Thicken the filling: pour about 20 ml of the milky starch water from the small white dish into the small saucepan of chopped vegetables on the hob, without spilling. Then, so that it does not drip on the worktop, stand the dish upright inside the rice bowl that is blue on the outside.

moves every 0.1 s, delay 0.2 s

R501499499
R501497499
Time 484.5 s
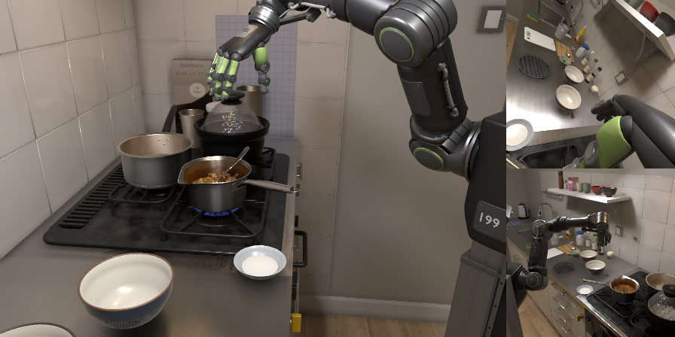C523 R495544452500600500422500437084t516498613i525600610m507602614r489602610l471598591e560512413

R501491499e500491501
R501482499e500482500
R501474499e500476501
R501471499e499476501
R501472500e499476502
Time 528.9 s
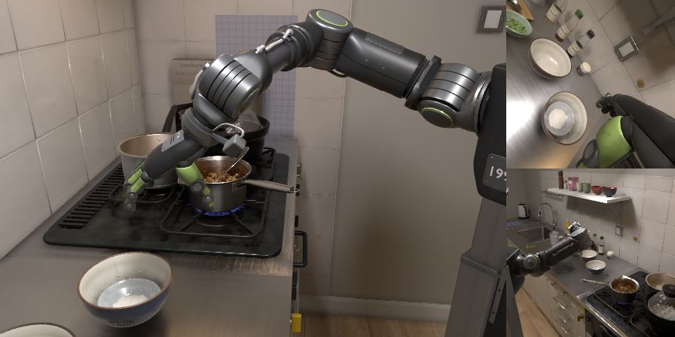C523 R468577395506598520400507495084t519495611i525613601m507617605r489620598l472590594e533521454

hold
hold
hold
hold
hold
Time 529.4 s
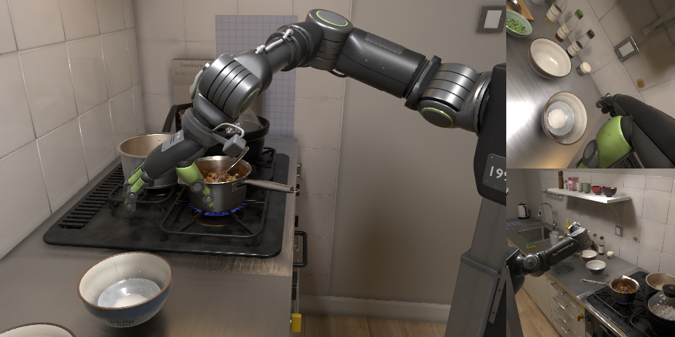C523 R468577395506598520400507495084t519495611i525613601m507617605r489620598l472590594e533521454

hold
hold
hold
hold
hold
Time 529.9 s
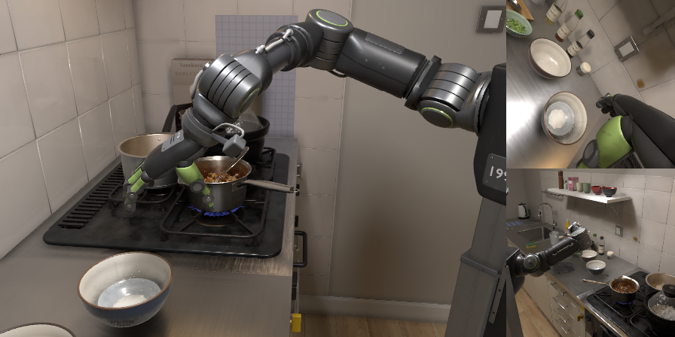C523 R468577395506598520400507495084t519495611i525613601m507617605r489620598l472590594e533521454

hold
hold
hold
hold
hold
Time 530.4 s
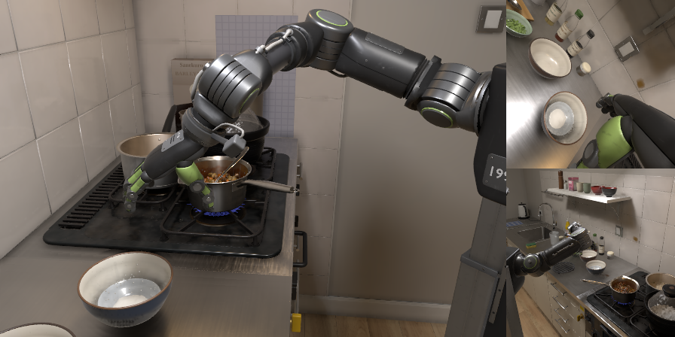C523 R468577395506598520400507495084t519495611i525613601m507617605r489620598l472590594e533521454

done
